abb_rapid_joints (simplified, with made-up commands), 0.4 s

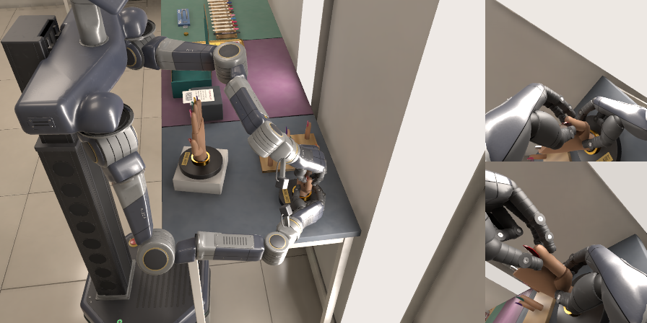R joints 49 32 -60 62 121 -53 -11, 574 -105 83, -3 100 -6, 100 3 0, 22, tips 15 28 124, 25 64 126, 7 66 125, -10 43 56, -22 41 51. L joints -26 91 -100 45 53 -87 69, 573 -139 156, 8 31 -95, -100 -1 -8, 9, tips 14 -33 124, 25 -57 126, 6 -55 125, -10 -43 56, -22 -42 51. Torso joints 551. Base. Camera 370 -1003 1046, 2 73 -69, 100 -2 0
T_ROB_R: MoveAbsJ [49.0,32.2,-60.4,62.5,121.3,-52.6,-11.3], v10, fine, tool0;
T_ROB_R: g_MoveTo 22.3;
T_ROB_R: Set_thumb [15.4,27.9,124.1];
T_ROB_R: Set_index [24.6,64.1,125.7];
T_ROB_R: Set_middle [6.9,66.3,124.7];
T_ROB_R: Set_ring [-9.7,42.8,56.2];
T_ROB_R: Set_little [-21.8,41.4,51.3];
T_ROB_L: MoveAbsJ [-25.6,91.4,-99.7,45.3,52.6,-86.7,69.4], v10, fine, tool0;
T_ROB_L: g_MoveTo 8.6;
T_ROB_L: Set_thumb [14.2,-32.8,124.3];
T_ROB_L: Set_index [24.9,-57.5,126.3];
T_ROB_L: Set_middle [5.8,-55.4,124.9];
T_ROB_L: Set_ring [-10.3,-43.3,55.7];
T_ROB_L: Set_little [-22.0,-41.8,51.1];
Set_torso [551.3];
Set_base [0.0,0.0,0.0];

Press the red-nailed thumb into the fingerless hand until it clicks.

T_ROB_R: MoveAbsJ [49.1,32.1,-60.4,62.6,121.3,-52.5,-11.3], v10, fine, tool0;
T_ROB_R: g_MoveTo 7.4;
T_ROB_R: Set_thumb [17.4,53.9,115.1];
T_ROB_R: Set_index [21.7,48.3,120.5];
T_ROB_R: Set_middle [6.1,53.0,119.5];
T_ROB_R: Set_ring [-9.8,43.1,56.1];
T_ROB_R: Set_little [-21.2,40.9,51.7];
T_ROB_L: MoveAbsJ [-37.6,89.6,-99.8,22.0,54.1,-92.0,72.5], v300, fine, tool0;
T_ROB_L: g_MoveTo 0.0;
T_ROB_L: Set_thumb [17.3,-44.7,121.3];
T_ROB_L: Set_index [22.5,-49.8,123.6];
T_ROB_L: Set_middle [6.0,-52.8,123.8];
T_ROB_L: Set_ring [-10.2,-42.9,55.8];
T_ROB_L: Set_little [-21.6,-41.8,51.1];
Set_base [0.1,0.0,0.0];
